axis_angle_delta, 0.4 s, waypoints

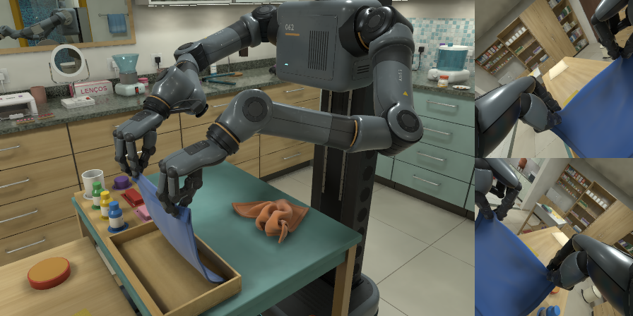R 712 45 215, 25 7 -97, 93 24 26, 0, tips 16 35 123, 24 48 124, 6 48 125, -14 43 56. L 714 228 210, 25 -5 -97, -95 16 -26, 0, tips 15 -33 124, 24 -50 125, 6 -49 125, -14 -43 56. Base. Camera 969 755 544, -56 -73 -39, -79 61 -2

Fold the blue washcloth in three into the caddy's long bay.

right position: 3.5 -0.1 -4.2; rotation: 0.30 -0.91 0.28 0.3; thumb: 0.6 3.7 -1.8; index: -0.2 -2.0 -1.0; middle: 0.0 -1.8 -1.2; ring: 0.0 0.0 0.0
left position: 3.5 -0.1 -4.1; rotation: -0.01 -1.00 0.10 0.4; gripper: 0.0; thumb: 0.6 -4.0 -2.0; index: -0.2 2.2 -1.1; middle: 0.0 1.8 -1.1; ring: 0.0 0.1 0.1
